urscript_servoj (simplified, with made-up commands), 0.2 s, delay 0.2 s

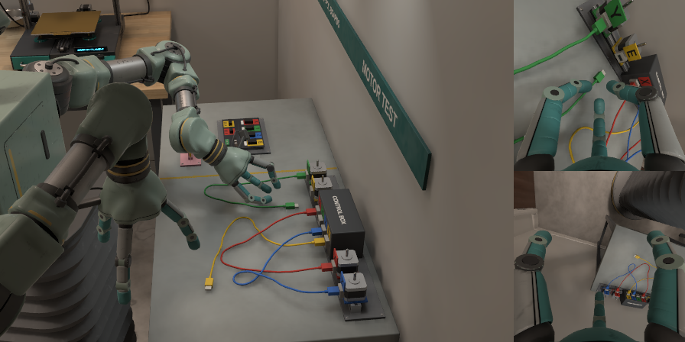R joints 113 51 -78 117 -116 139 109, 381 -244 296, 0 0 -100, 0 100 0, 142, tips 0 -82 147, 71 41 147, -71 41 147. L joints 72 62 -97 133 44 -91 -60, 513 297 50, 76 10 -64, 64 9 76, 26, tips 0 21 146, 18 -11 146, -18 -11 146. Torso joints 366. Base. Camera 650 -931 914, -11 83 -55, 99 13 -1
right: servoj([1.9672, 0.8915, -1.3696, 2.0412, -2.0261, 2.4257, 1.8964])
right: rq_move(0)
right: set_thumb([0.000, -0.082, 0.147])
right: set_index([0.071, 0.041, 0.147])
right: set_middle([-0.071, 0.041, 0.147])
left: servoj([1.2593, 1.0848, -1.6922, 2.3229, 0.7651, -1.5873, -1.0555])
left: rq_move(208)
left: set_thumb([0.000, 0.021, 0.146])
left: set_index([0.018, -0.011, 0.146])
left: set_middle([-0.018, -0.011, 0.146])
set_torso([0.366])
set_base([0.000, 0.000, 0.0000])

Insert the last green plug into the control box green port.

left: servoj([1.2549, 1.0052, -1.7170, 2.1499, 0.7157, -1.4889, -1.0774])
set_base([0.000, 0.000, -0.0002])
